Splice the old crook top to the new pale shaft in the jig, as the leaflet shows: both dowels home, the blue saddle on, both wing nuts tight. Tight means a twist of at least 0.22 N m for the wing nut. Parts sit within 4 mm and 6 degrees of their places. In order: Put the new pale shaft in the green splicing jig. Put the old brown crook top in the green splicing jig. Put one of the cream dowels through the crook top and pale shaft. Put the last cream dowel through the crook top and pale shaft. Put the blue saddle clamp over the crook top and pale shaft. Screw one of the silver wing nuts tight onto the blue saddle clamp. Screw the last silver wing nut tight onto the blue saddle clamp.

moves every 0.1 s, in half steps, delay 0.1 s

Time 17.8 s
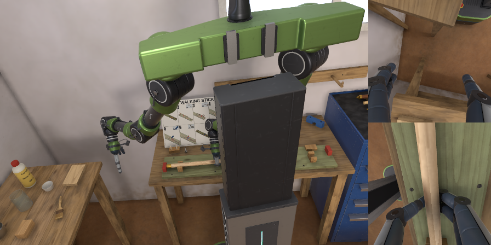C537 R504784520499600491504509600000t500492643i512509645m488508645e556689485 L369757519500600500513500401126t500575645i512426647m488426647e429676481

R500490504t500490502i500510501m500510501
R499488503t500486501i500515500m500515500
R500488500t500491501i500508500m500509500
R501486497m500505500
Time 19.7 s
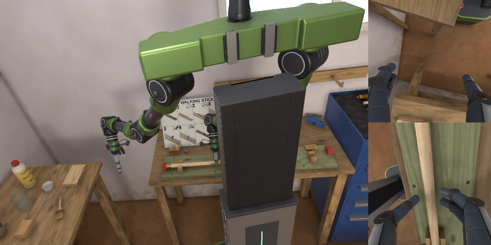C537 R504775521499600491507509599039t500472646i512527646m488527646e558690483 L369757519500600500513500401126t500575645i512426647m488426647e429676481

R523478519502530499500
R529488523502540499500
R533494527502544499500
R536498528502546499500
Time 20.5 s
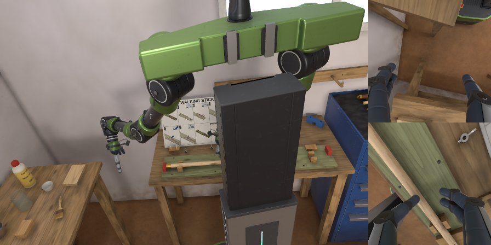C537 R514771531497600494552506585039t500472646i512527646m488527646e568694478 L369757520500600500513500401126t500575645i512426647m488426647e429676481

R552494530502546499500
R554494530502546499500
R556494531502546499500
R558494530502548499500
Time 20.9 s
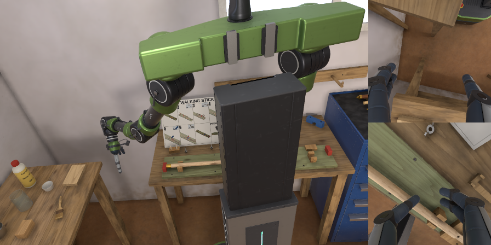C537 R522771537496600496574505567039t500472646i512527646m488527646e573695475 L369757519500600500513500401126t500575645i512426647m488426647e429676481

R561494531502548499500
R562494528502548499500
R562494530502546499500
R565492531502546499500
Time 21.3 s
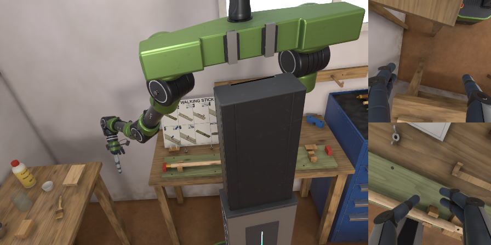C537 R533770542496600498590505542039t500472646i512527646m488527646e577696471 L369757519500600500513500401126t500575645i512426647m488426647e428676481

R567494531501546497500
R567494531501546497500
R567494531501546497500
R568494532502546499500
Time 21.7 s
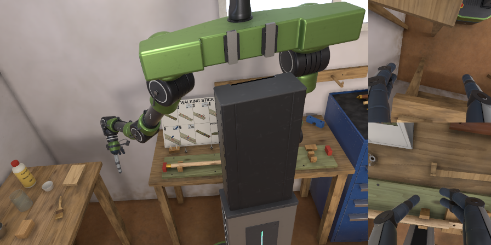C537 R544769548496600499599504515039t500472646i512527646m488527646e580697468 L369757519500600500513500401126t500575645i512426647m488426647e428676482

R570494532502548499500
R570496532500548500500
R569498530499548498500
R570498532501546497500
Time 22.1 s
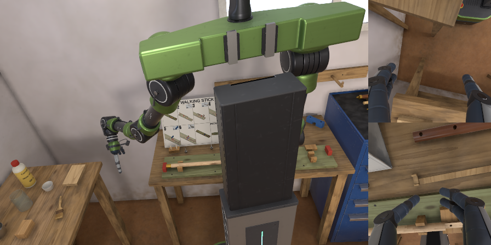C537 R556768554496600500599504486039t500472646i512527646m488527646e582697467 L369757519500600500513500401126t500575645i512426647m488426647e428676482

R570498532501546497500
R570498532501546497500
R570500532499546498500
R569502530499546498500
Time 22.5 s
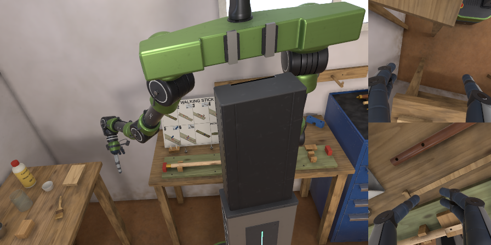C537 R568768560497600501591503459039t500472646i512527646m488527646e583697467 L369757519500600500513500401126t500575645i512426647m488426647e428676482

R569504530500548500500
R567506531502548499500
R568506532501548497500
R565508531501546497500
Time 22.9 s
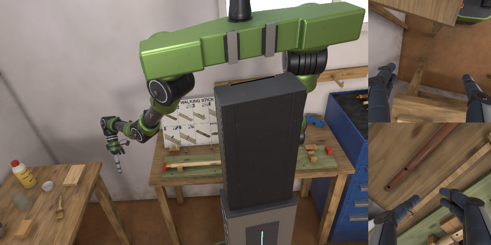C537 R580769566498600501575502434039t500472646i512527646m488527646e584696469 L369757519500600500513500401126t500575645i512426647m488426647e428676482

R565508531499546498500
R565510531500546500500
R565512531499548498500
R564514530499548498500
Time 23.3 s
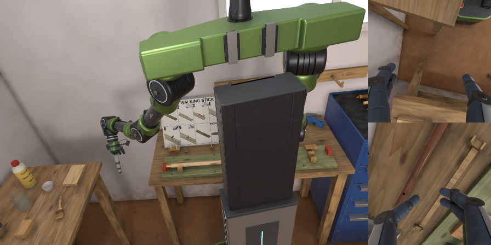C537 R591771573498600501553502415039t500472646i512527646m488527646e586696474 L369757519500600500513500401126t500575645i512426647m488426647e428676482

R562514530499546498500
R561516531501546497500
R561518531501546497500
R558518530500546500500
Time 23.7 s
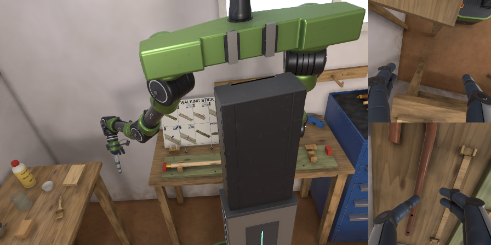C537 R602774578499600500527500404039t500472646i512527646m488527646e588694479 L369757519500600500513500401126t500575645i512426647m488426647e428676481

R553516528500542500500
R546516522500536500500
R533512517499526498500
R524506510499516498500
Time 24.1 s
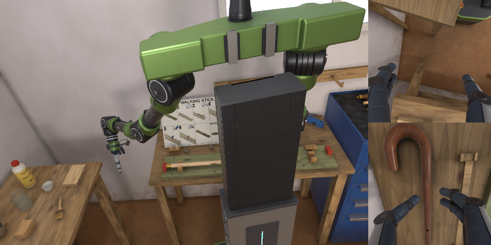C537 R611777583499600500502500400039t500472646i512527646m488527646e591692486 L369757520500600500513500401126t500575645i512426647m488426647e428676481

R512502504
hold
R502500499502502499500
hold
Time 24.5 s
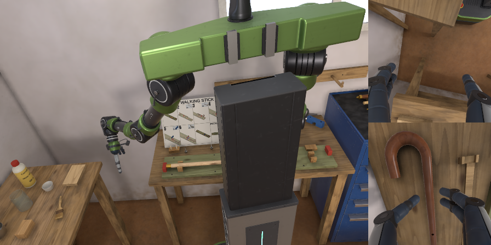C537 R613778584500600500497500400039t500472646i512527646m488527646e592691489 L369757519500600500513500401126t500575645i512426647m488426647e428676481

hold
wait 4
R498498496
hold
hold
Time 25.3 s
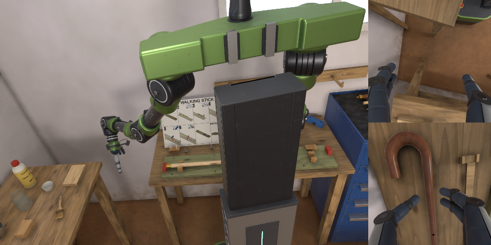C537 R613778584500600500497500400039t500472646i512527646m488527646e591691488 L369757519500600500513500401126t500575645i512426647m488426647e428676481

hold
R502506499
R502514499
R502528499
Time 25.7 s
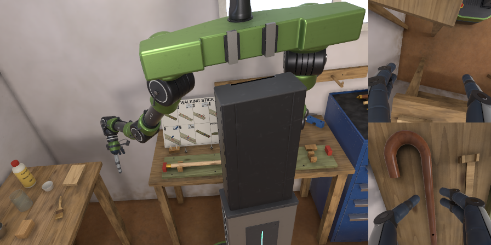C537 R613778584500600500497500400039t500472646i512527646m488527646e591691488 L369757519500600500513500401126t500575645i512426647m488426647e428676481

R500538500500502500500
R499544498
R500542500
R502530499
